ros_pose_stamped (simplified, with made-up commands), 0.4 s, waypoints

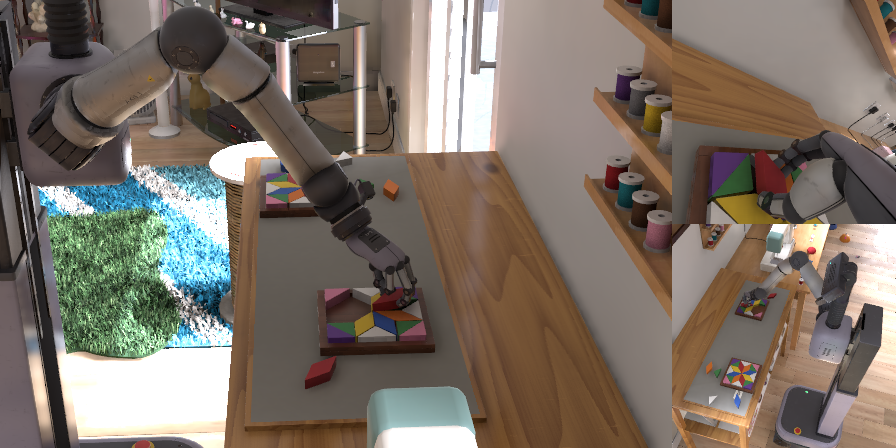R 553 -278 53, 15 5 -99, 70 -71 7, 25, tips 13 19 104, 20 56 105, 5 56 106, -9 35 49. Base. Camera 407 -1634 839, 4 90 -44, 100 -5 -1
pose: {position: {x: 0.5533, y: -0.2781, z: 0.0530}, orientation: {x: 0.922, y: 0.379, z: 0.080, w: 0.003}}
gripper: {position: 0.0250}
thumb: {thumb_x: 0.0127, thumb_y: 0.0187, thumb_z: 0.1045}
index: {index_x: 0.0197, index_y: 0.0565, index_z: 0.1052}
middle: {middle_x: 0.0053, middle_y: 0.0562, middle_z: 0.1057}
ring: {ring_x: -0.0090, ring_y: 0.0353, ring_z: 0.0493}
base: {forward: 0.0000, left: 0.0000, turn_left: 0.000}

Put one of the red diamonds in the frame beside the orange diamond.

pose: {position: {x: 0.5566, y: -0.2777, z: 0.0462}, orientation: {x: 0.925, y: 0.380, z: 0.000, w: 0.004}}
gripper: {position: 0.0099}
thumb: {thumb_x: 0.0129, thumb_y: 0.0259, thumb_z: 0.1033}
index: {index_x: 0.0192, index_y: 0.0532, index_z: 0.1044}
middle: {middle_x: 0.0052, middle_y: 0.0525, middle_z: 0.1044}
ring: {ring_x: -0.0090, ring_y: 0.0353, ring_z: 0.0492}
base: {forward: 0.0000, left: -0.0001, turn_left: 0.000}
